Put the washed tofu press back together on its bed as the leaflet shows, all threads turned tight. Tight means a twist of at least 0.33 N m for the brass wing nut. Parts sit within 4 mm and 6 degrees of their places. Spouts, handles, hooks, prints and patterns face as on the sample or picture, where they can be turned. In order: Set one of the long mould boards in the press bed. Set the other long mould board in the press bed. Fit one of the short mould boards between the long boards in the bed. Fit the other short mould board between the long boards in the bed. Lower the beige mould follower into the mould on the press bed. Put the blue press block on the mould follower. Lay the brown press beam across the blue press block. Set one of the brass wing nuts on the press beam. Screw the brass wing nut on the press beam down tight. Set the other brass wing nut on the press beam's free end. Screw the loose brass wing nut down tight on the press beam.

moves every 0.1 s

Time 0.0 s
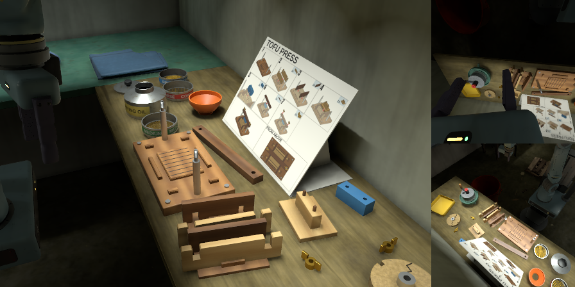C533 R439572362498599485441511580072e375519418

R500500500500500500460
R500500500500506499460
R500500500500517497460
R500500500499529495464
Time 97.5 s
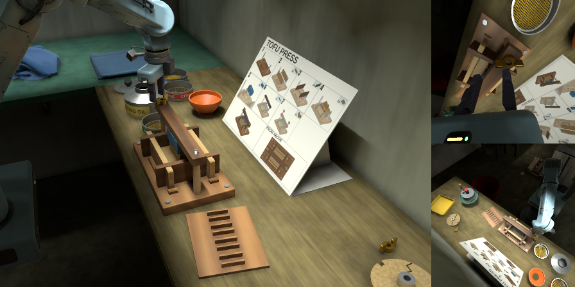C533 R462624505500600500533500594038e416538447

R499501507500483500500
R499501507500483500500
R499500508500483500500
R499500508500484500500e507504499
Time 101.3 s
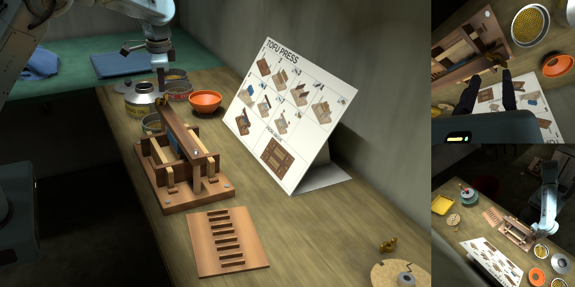C533 R463619509500600500488500599040e420540447

B500500462
B500500449
B500500438
B500500432
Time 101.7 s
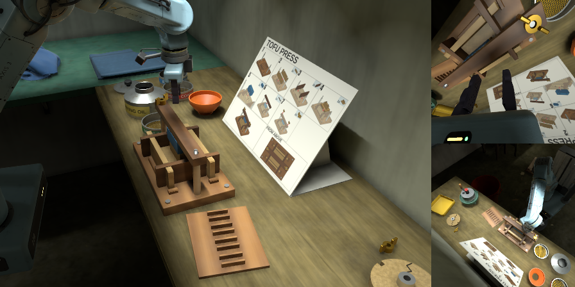C533 R477619489500600500504500600040e423540436

B500500430
B500500432
B500500437
B500500448
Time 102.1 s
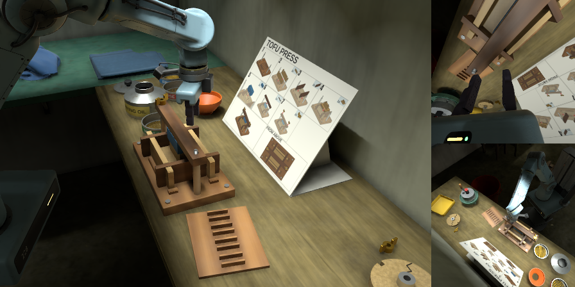C533 R489619462500600500524500597040e425540420

B500500461
B500500476
hold
hold
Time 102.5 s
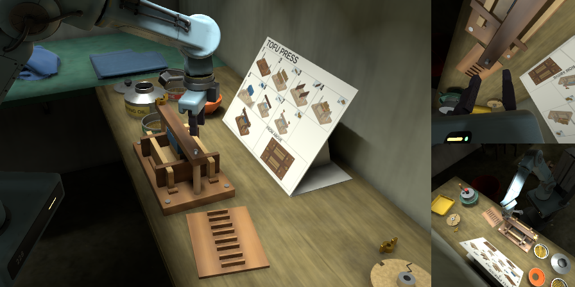C533 R491619453500600500530500595040e425540414

hold
hold
hold
R503495499501502500500
R506491497503505499500
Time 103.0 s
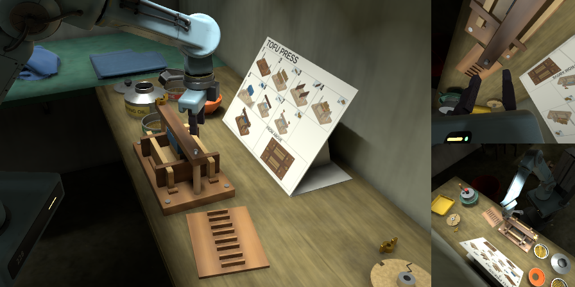C533 R491618453500600500531500595040e425540414

R512492494506509499500
R517495492509512499500
R520498490510514498500
R521498489511516498500
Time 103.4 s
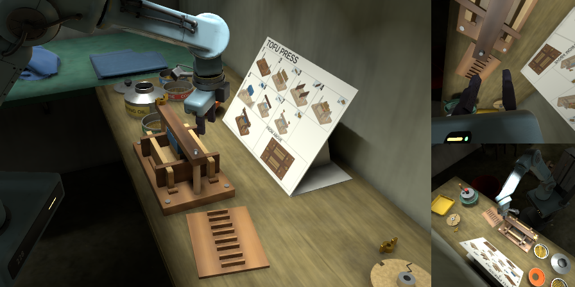C533 R498616450504599512547488588040e426541410

R521498490511516498500
R521499490511515498500
R521499490511515498500
R521499490511515498500
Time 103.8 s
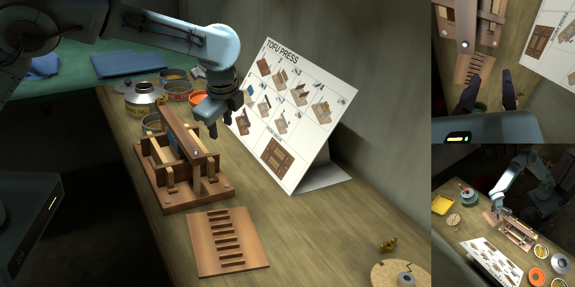C533 R507615445511596526565473571040e428544404

R522500489511516498500
R521499489510516497500
R521499489510515498500
R521499490511515498500
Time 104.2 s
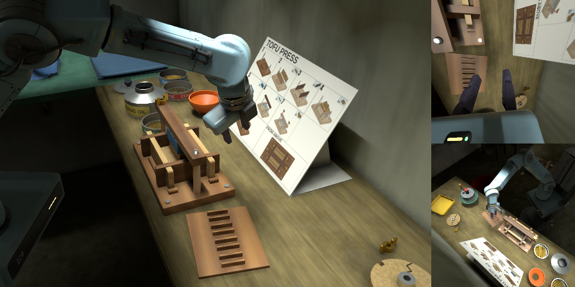C533 R515615441521591536577462551040e430547399

R522499489511515498500
R522499489511515498500
R522499489511515498500e505509486
R522499489510516497500e504508487
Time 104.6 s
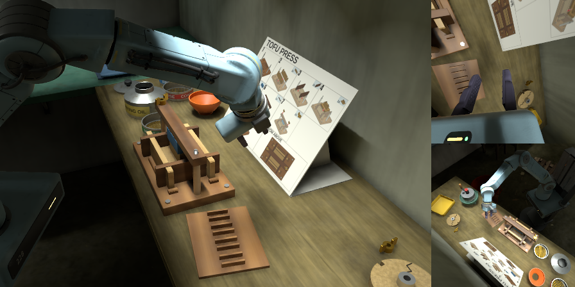C533 R526614436534582545585452522040e433550394

R522499488510516497500e504508490
R522499489511515498500
R522499487511516498500
R522498488511516498485
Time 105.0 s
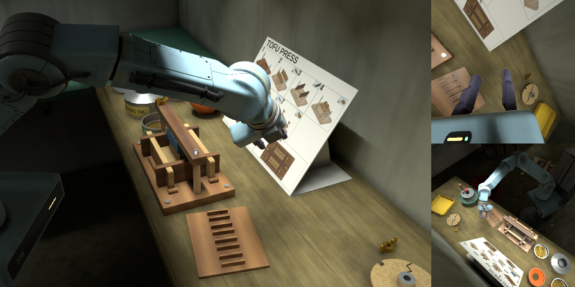C533 R536614430548573547585448493040e435554390

R521498489511515498500
R522500488511515498500
R522500487511516497500
R522500488510516497500
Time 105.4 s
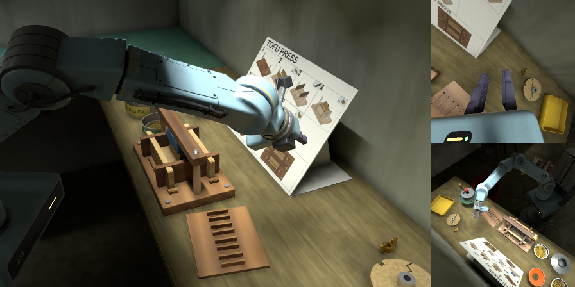C533 R546613425562564546578449465025e437558387

R522501487510515498500
R522502488511515498500
R521503487511516498500
R521503487511516498500
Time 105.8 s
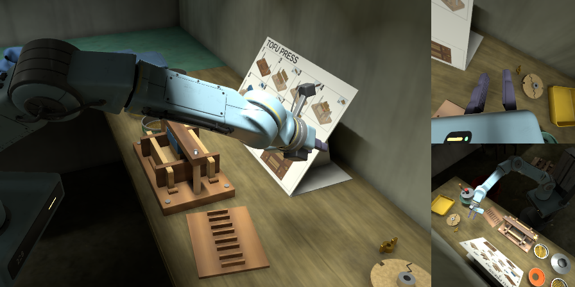C533 R555614419574555539566455440025e440562387

R522504488511515498500
R522506488510515498500
R521507487510515497500
R520507487510515497500
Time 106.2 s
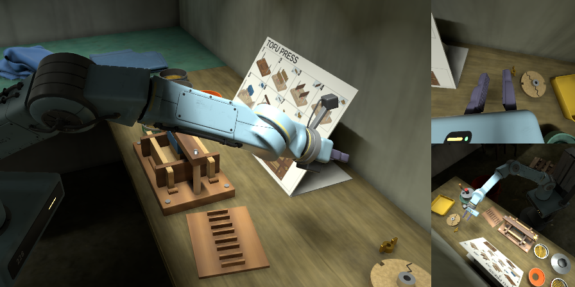C533 R565616414584546529548464420025e445569388

R521510486511516498500
R521512488511516498500
R521515486510516498500
R521518486510515498500
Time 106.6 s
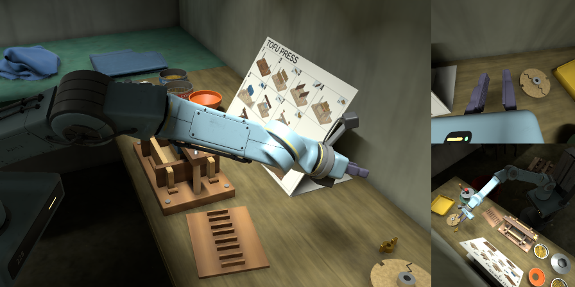C533 R574622407590540515525477406025e451577391

R521523487511515498500
R520528486510516498500
R519536487510515498500
R517544489509513498500
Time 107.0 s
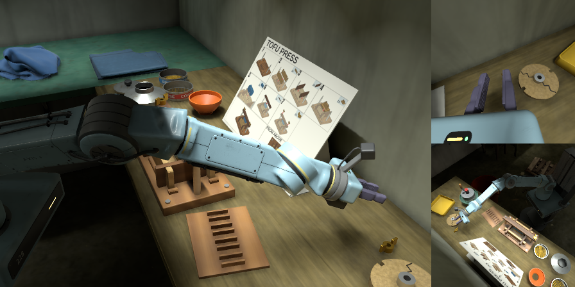C533 R583634402593536500503492400025e458591397

R513550490507510499500
R508546495504506499500
R504536497502503499500
R502525498
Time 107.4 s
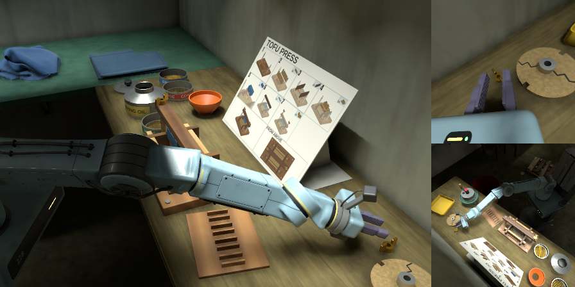C533 R587653399593535492492500400025e462610398

R500511500
hold
hold
hold
hold
